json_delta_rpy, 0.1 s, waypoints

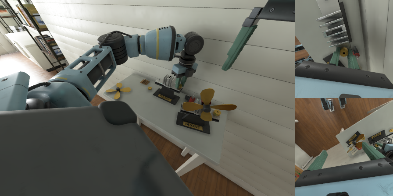R 428 56 1161, 0 0 -100, 0 100 0, 110. L 583 299 922, 0 0 -100, 98 -21 0, 24. Base. Head 53 45. Camera 182 65 1253, 43 56 -71, 80 -60 0

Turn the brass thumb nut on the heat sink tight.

{"right": {"position": {"x": 0.2, "y": -0.1, "z": 0.5}}, "left": {"position": {"x": 0.0, "y": -0.6, "z": 0.4}, "rotation": {"roll": 0.0, "pitch": 0.0, "yaw": 30.1}, "grip": 0.31}}
